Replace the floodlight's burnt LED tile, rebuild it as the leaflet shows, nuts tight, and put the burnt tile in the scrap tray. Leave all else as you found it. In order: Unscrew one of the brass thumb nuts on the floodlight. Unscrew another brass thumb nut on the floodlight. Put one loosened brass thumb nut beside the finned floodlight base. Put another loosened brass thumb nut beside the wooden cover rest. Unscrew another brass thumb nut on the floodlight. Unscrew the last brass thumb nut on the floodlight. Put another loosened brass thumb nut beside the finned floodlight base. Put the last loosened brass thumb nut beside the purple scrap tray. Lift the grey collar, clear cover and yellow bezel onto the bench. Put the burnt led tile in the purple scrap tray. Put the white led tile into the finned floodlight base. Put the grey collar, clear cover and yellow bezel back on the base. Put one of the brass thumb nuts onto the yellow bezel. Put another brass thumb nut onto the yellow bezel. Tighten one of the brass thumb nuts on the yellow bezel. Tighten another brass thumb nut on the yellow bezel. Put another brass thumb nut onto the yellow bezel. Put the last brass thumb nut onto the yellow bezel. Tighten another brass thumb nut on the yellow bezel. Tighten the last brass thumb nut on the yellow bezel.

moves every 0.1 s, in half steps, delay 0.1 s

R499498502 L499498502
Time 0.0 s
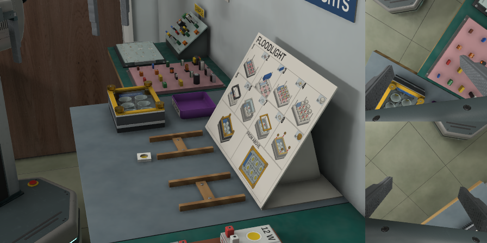C525 R376618591500600500559500581128e306564545 L443615671500600500558500581128e471560750

B501497501
B504491505
B509482511
B514472516
B519462521
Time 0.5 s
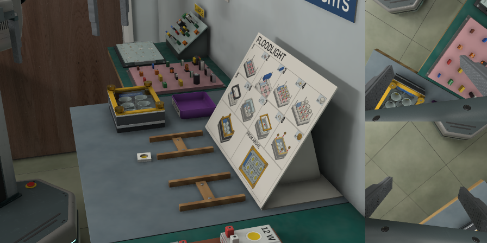C525 R378618586500600500557500583128e309564537 L443615668500600500556500583128e469560747

B523455525
B526449529
B528444532
B530440535
B532438536
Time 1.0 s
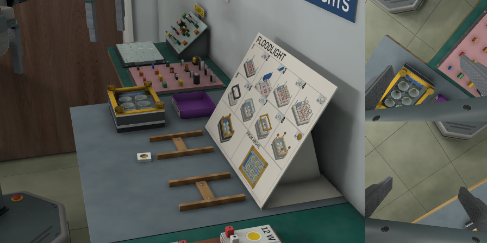C525 R386618562500600500547500588128e323564507 L443615651500600500547500588128e460560733

B533437536
B533437536
B531439535
B529443533
B526448530
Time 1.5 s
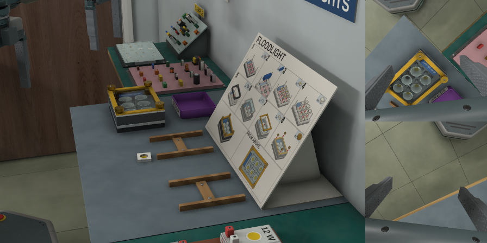C525 R400618536500600500536500593128e345564474 L445615631500600500535500594128e451560715

B523454527
B520461523
B516470518
B511478512
B505488507
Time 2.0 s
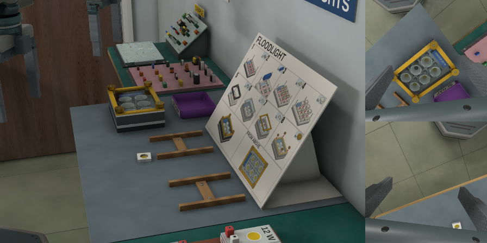C525 R410618522500600500529500596128e360564456 L447615620500600500528500596128e447560705

hold
hold
hold
hold
hold
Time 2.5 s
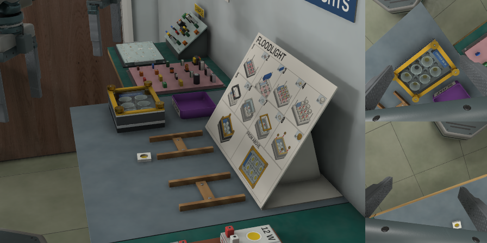C525 R410618522500600500528500596128e360564455 L447615621500600500528500596128e447560704

hold
hold
hold
hold
hold
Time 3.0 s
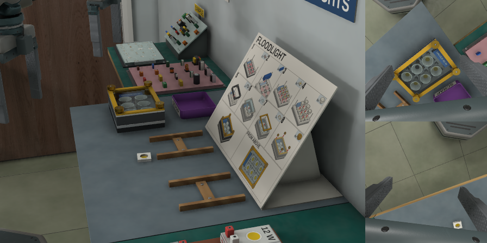C525 R410618522500600500528500596128e360564455 L447615620500600500528500596128e447560704

hold
R510502512500520500460 L498500501500502500460
R521506523500544500460 L497504503500504500460
R541512545500580500460 L497508505500508500460
R558518559500612500460e572480544 L498512507500510500460
R570522572500634500460e586474557 L498514507500514500460
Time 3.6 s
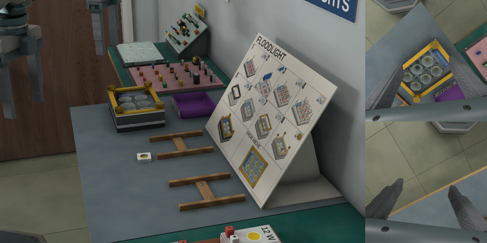C525 R414619525500600500551500586070e367563458 L447615620500600500530500595071e447561704

R576524579500646500489e590472564 L496518507500516500488
R576526581499652498500e590474569 L496522507500520500500
R578526580499654498500e589478573 L494526510500522500500
R578526580499656498500e586478578 L494530510500526500500
R580526579499656498500e582480579 L495534512499530498500
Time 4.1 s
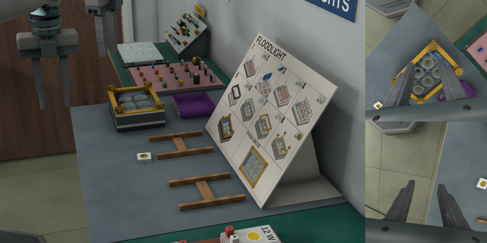C525 R429624540499600500600501507044e383557471 L447620622500600500541500591044e447564706

R581526581499656498500e579480582 L495538512499534498500
R580526579499656498500e575482585 L495542514500536500500
R578526580499656498500e572484588 L495544514500538500500
R578526580499656498500e569488591 L494546514500538500500
R578526580499656498500e566490596 L494546514500540500500
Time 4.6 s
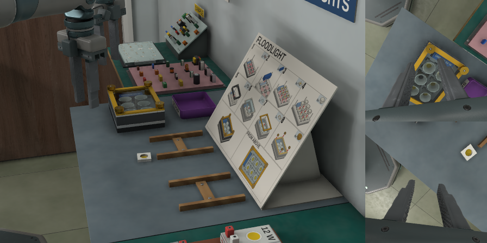C525 R444630555499600500558501418044e398553488 L446628624500600500561500579044e447570708

R580526579499656496500 L494544514500538500500
R578526580499654496500 L493542512500538500500
R578524580499654496500 L495538512500534500500
R578524580499654498500 L494536510500532500500
R580524578499656498500 L496532509500528500500
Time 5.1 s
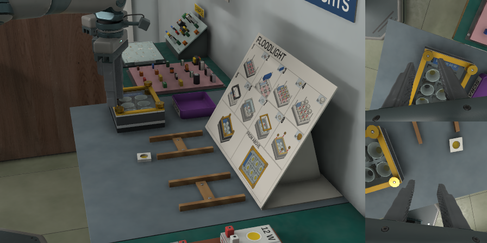C525 R460635571499600500461499408044e409552507 L445636627500600500578500562044e447576711

R580526579499656498500 L494528508500524500500
R580526578499656498500e541508619 L496524507499522498500
R578526578499654496500 L495518505499518498500
R575524575499648496500 L495516504500514500500
R561518564499624496500 L496510501500510500500
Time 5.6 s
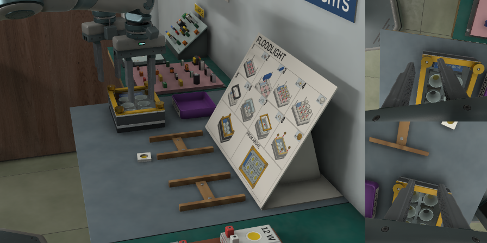C525 R475640586499600500401499486044e417553530 L445641629500600500587500549044e446579713

R547514549501596498500 L498508501500508500500
R529508529501560498500
R514502513501532498500
hold
hold
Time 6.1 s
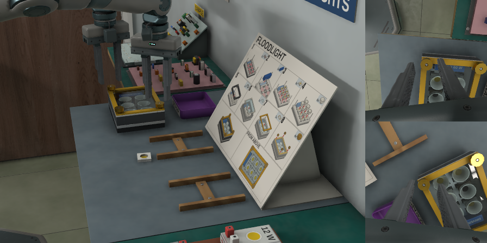C525 R483643594500600500407500538044e419555540 L445643629500600500589500545044e446580713

hold
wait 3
R495498497 L495496497
R495496497 L493496498
R495496497
R495496497
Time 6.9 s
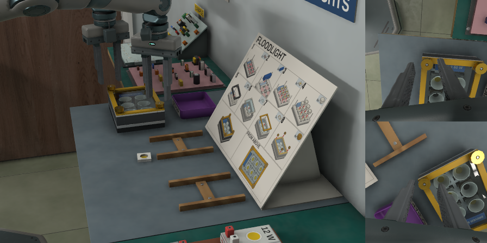C525 R483643594500600500408500539044e419555540 L445643629500600500589500545044e446580713

hold
hold
hold
R499512498500500500494 L501512498500500500494
R503526497 L505524496
R503536497 L505534496
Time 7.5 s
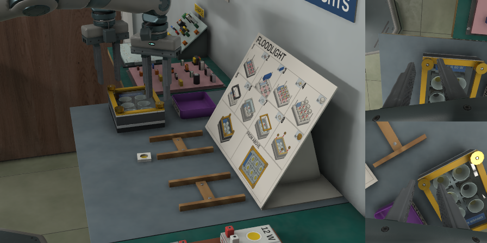C525 R483644594500600500408500538038e419556540 L445644629500600500589500545038e446581713

R503534497 L503532497
R499524498 L499522498
hold
hold
hold
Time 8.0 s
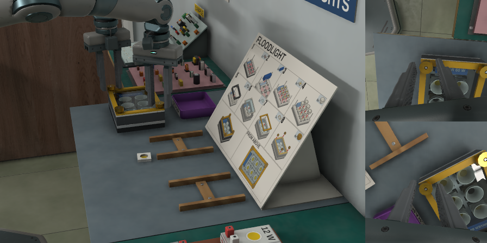C525 R484649594500600500408500539038e420559541 L445649628500600500589500545038e446583713

L498500499
R498498499500500500462 L498500499500500500462
hold
hold
hold
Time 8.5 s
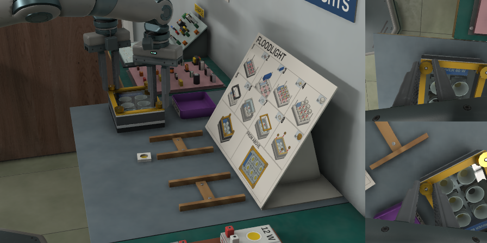C525 R484649594500600500408500539024e420559541 L445649629500600500589500545023e446583713

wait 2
R496498499500456500500 L498498499500456500500e500496500
R496498499500410500500 L498498499500410500500
R496498499500370500500 L498498499500370500500
R498498499500354500500 L498498499500354500500e500496500
R498498499500350500500 L498498499500350500500
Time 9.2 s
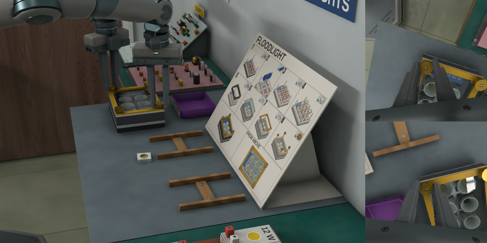C525 R484649594500600500400500496024e421561539 L445649628500600500561500579023e446583713

R498498499500348500500 L498498499500348500500
R498498499500346500500 L498498499500346500500e500496500
R498498499500346500500 L498498499500346500500
R498498499500346500500 L498498499500346500500
R498498499500346500500 L498498499500346500500e500492500
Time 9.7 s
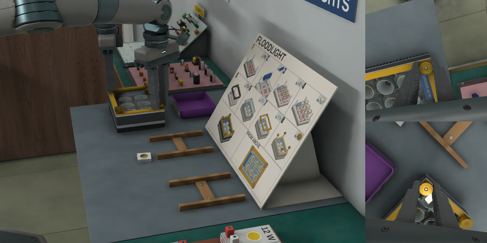C525 R484649594501600500450500413024e421566536 L445649628500600500467500594023e446582713

R498498499500346500500 L498498499500346500500
R498498501498346501500 L498498499500346500500
R498498501498346501500 L498498499500346500500
R498498501498346501500 L498498499500346500500e500494500
R498498501500346500500 L498498499500346500500
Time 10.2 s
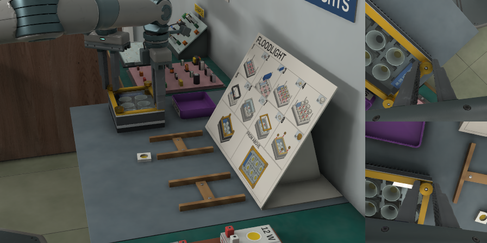C525 R484649593500600500547500412024e422570535 L445649628500600500402500522023e446581713

R498498501500346500500 L498498499500346500500
R498498501500346500500e503516503 L498498499500346500500
R498498501500346500500 L498498499500346500500
R498498501500346500500 L498498499500346500500
R496498501500346500500 L498498499500346500500e500492500
